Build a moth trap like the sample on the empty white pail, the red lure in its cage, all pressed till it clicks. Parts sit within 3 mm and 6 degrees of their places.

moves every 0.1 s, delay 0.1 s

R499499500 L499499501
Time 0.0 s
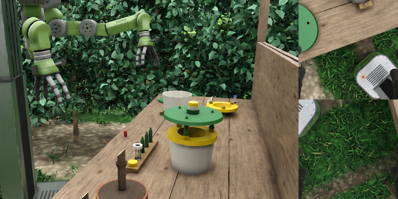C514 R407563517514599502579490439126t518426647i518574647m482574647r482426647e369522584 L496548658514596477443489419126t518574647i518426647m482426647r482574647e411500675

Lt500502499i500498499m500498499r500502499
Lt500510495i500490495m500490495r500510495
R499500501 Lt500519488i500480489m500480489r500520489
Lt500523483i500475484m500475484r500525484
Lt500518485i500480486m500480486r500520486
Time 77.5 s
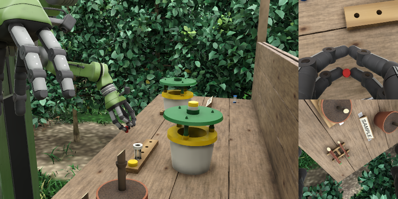C514 R459521348517593466572465440126t518426647i518574647m482574647r482426647e420502429 L479593526551582474453500412000t519506646i518493646m482485647r482510647e379531581

L513482447499512501500
L513481444499512501500
L513480443500512500500
L513480444500511500500
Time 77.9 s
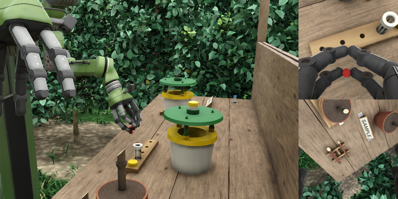C514 R459521348516593466572465440126t518426647i518574647m482574647r482426647e420502429 L485586503545582465439500421000t519506646i518493646m482485647r482510647e395534576

L512481446499509500500
L510482452499507500500
L509486461499506500500
L506491472499504500500
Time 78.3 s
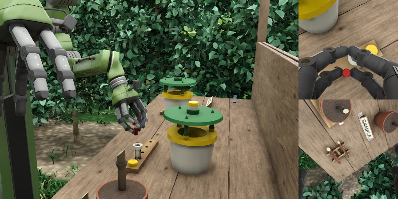C514 R459521348516593466572465440126t518426647i518574647m482574647r482426647e420502429 L490578480541582460429501429000t519506646i518493646m482485647r482510647e411535563

L503496482500503500500
L501503492
L500508498
L499507501
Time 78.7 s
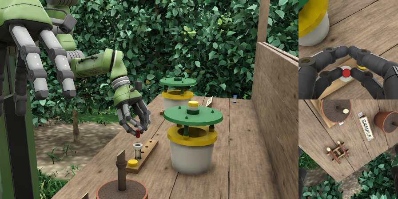C514 R459521348516593466572465440126t518426647i518574647m482574647r482426647e420502429 L492578473539582459427501432000t519506646i518493646m482485647r482510647e416534556

hold
hold
hold
L499504503e499494501
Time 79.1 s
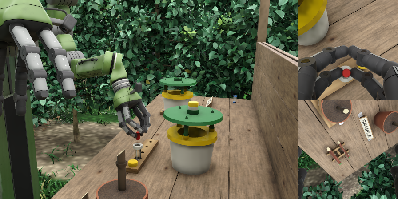C514 R459521348516593466572465440126t518426647i518574647m482574647r482426647e420502429 L492580473539582458427500432000t519506646i518493646m482485647r482510647e416534556

R499499501 L499509504e499495502
L499511504e499499502
L499511503e500503501
L499509502e500502500
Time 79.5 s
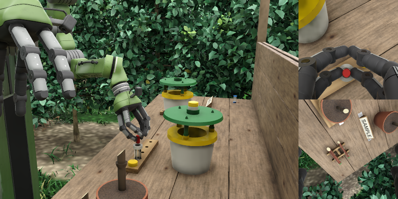C514 R459521348516593466572465440126t518426647i518574647m482574647r482426647e420502429 L492584474539582459427500432000t519506646i518493646m482485647r482510647e415533557

L499507501m500506498e501502500
L499504501t500502500i500500499m500504499r500497499e501501499
Lt500507500i500494500m500500499r500503499e501500499
Lt500511501i500490501m500497500r500507500
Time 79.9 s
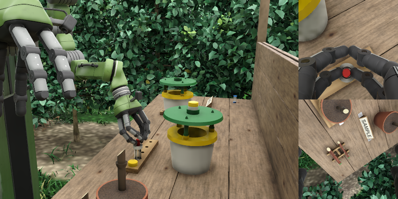C514 R459521348516593466572465440126t518426647i518574647m482574647r482426647e420502429 L492586474539582458427500432000t519507646i518493646m482485647r482511647e415534557

Li500490501r500507500
Lm500497500r500506500
Lt500502500r500503500
Lr500501500
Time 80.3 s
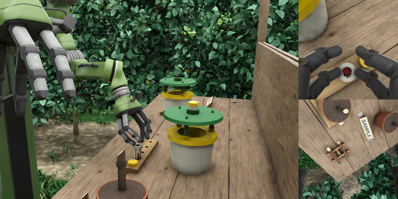C514 R459521348516593466572465440126t518426647i518574647m482574647r482426647e420502429 L492586474539582458427500432018t519517647i518483646m482482646r482518647e415534557

hold
hold
L499492501t500506500i500495500m500495500r500505500
L499483501t500511500i500489500m500489500r500510500
L499470501501502500500t500512500i500488500m500489500r500511500
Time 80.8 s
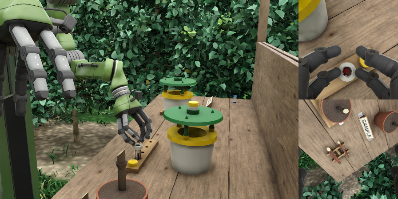C514 R459521348516593466572465440126t518426647i518574647m482574647r482426647e420502429 L492585474539582458427500432021t519519647i518482646m482481646r482519647e415534557

L499460500502503499500
L499457500503505498500t500503500
L499458500504507498500
L499466500506511497500
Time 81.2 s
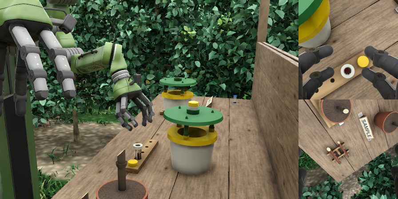C514 R459521348516593466572465440126t518426647i518574647m482574647r482426647e420502429 L492570474539582459424503435044t519530647i518470647m482471646r482529647e416530556

L499476499508515495500
L498484498510520492500
L498488497512523491500
L498492497513526491500
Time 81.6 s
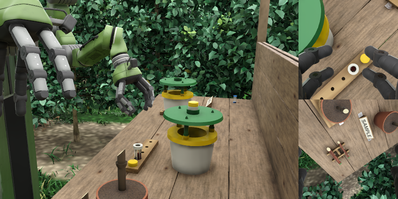C514 R459521348516593466572465440126t518426647i518574647m482574647r482426647e420502429 L491558473536585461411519459044t519530647i518470647m482470646r482530647e420527552

L498495497513528490500
L497498497512528490500
L497499497512528490500
L498499497512528490500
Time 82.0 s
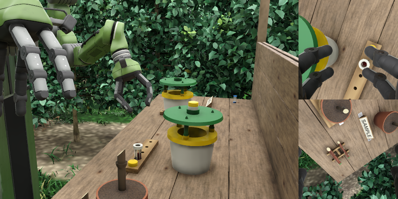C514 R459521348516593466572465440126t518426647i518574647m482574647r482426647e420502429 L491557471533587463406534497044t519530647i518470647m482470646r482530647e421526550

L497500498512529490500
L497501498511529490500
L498502498511529490500
L498501497510529490500
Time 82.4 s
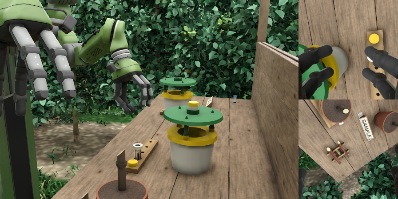C514 R459521348516593466572465440126t518426647i518574647m482574647r482426647e420502429 L490557470530589465421544542044t519530647i518470647m482470646r482530647e423526548

L497501497510529490500
L497502497510529490500
L497502497510529490500
L497502497510529491500
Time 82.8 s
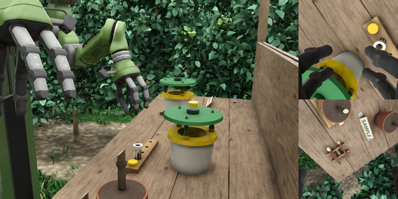C514 R459521348516593466572465440126t518426647i518574647m482574647r482426647e420502429 L489558468529590466454544577044t519530647i518470647m482470646r482530647e424526546

L498502497510530491500
L498502497511530492500
L497502498511530492500
L498502497511529493500
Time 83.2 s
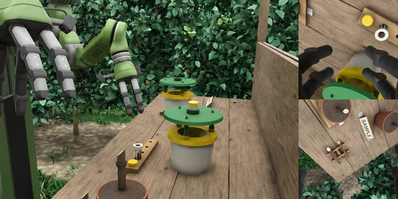C514 R459521348516593466572465440126t518426647i518574647m482574647r482426647e420502429 L488560466525592469504531595044t519530647i518470647m482470646r482530647e426526543

L498502497511529494500
L498501497511530495500
L497502497511531496500
L498502497511530496500
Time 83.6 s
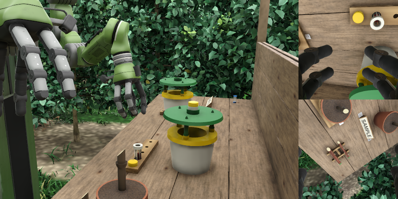C514 R459521348516593466572465440126t518426647i518574647m482574647r482426647e420502429 L488561465521594474543516589044t519530647i518470647m482470646r482530647e429525539

L498502497511530497500
L497502497510531498500
L497502497510531498500
L498502497509531499500
